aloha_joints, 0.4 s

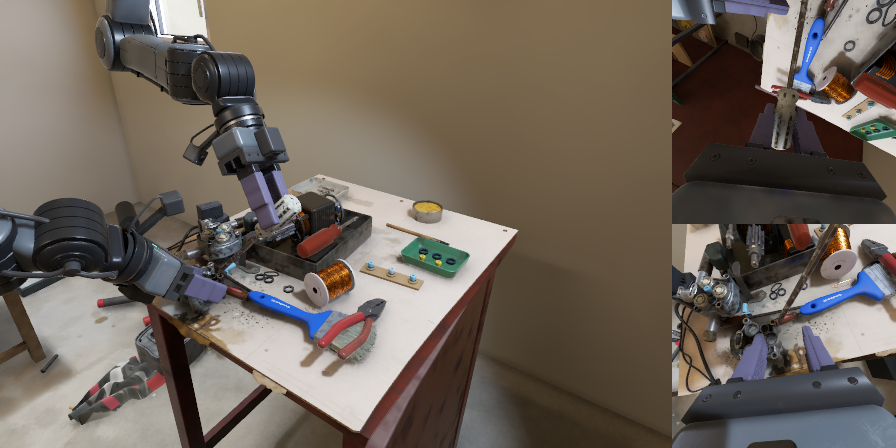R joints -11 -11 -1 79 -59 -48 146, 304 56 57, 5 72 -70, 100 -8 -2, 50. L joints -26 -1 -14 118 6 -55 15, 393 126 169, 58 -17 -80, -10 96 -27, 28. Torso joints 627. Base. Camera 768 -255 440, -51 72 -47, 81 59 1
[-0.456, -0.020, -0.244, 2.054, 0.098, -0.967, 0.261, 0.30, -0.200, -0.185, -0.024, 1.387, -1.035, -0.839, 2.554, 0.53, 0.627, 0.000, 0.000, 0.000]

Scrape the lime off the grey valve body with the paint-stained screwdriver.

[-0.616, 0.070, -0.320, 2.127, 0.097, -0.647, 0.158, 0.00, -0.210, -0.179, -0.040, 1.385, -0.990, -0.832, 2.520, 0.53, 0.627, 0.000, 0.000, 0.000]
